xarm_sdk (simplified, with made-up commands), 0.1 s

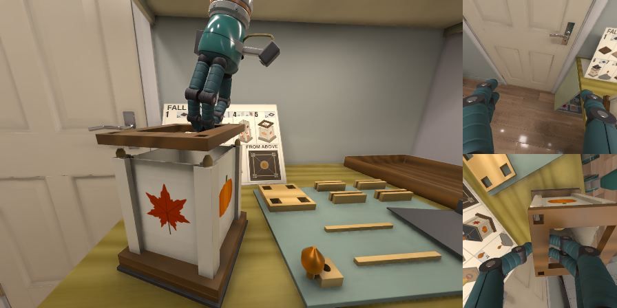R 474 37 201, 7 22 -97, -96 29 0, 20, tips 0 -18 145, 12 19 146, -12 19 146. L 318 472 316, 75 15 -64, 21 -98 1, 126, tips 0 75 145, 12 -74 147, -12 -74 147. Base. Head 0 14. Camera 200 0 215, 97 0 -24, 0 -100 0
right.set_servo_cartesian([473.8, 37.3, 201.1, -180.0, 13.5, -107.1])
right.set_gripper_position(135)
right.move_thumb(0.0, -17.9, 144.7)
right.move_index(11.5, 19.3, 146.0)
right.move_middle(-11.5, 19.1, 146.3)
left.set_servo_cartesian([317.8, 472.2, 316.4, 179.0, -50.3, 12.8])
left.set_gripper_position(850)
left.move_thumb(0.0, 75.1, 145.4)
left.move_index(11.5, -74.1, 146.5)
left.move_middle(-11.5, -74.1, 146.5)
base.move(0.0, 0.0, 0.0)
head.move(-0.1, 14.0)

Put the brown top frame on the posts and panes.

right.set_servo_cartesian([477.5, 34.5, 194.1, -181.8, 14.1, -107.1])
right.set_gripper_position(37)
right.move_thumb(0.0, 7.2, 132.3)
right.move_index(11.5, 0.8, 138.4)
right.move_middle(-11.5, -1.4, 138.3)
left.set_servo_cartesian([318.2, 472.0, 316.3, 179.1, -50.3, 12.7])
base.move(-0.2, 0.2, 0.0)
